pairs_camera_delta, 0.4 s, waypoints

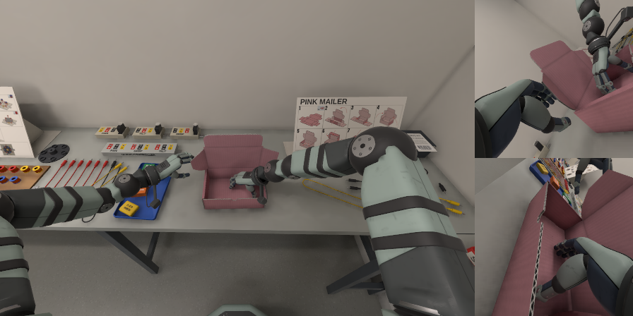R 21 128 743, -2 66 75, -88 -37 29, 81, tips 13 -9 103, 18 89 104, 3 85 105, -10 90 102. L -164 38 686, 55 16 82, -55 81 22, 39, tips 13 -13 104, 17 -65 104, 3 -65 105, -10 -66 102. Base. Head 0 47. Camera 1445, 0 -68 -73

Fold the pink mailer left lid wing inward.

R: position x=+4 y=+11 z=+7 rotation rx=-1.4 ry=+0.8 rz=-0.8 grip=-1 thumb thumb_x=+0 thumb_y=+4 thumb_z=+1 index index_x=+0 index_y=+0 index_z=+0 middle middle_x=+1 middle_y=+1 middle_z=+2 ring ring_x=+0 ring_y=+0 ring_z=+0 | L: position x=+64 y=+4 z=-5 rotation rx=+0.0 ry=-5.0 rz=-5.1 grip=+1 thumb thumb_x=+0 thumb_y=+0 thumb_z=+0 index index_x=+1 index_y=-2 index_z=+1 middle middle_x=+0 middle_y=+0 middle_z=+0 ring ring_x=+0 ring_y=+0 ring_z=+0 | base forward=+0 left=+0 turn_left=+0.0
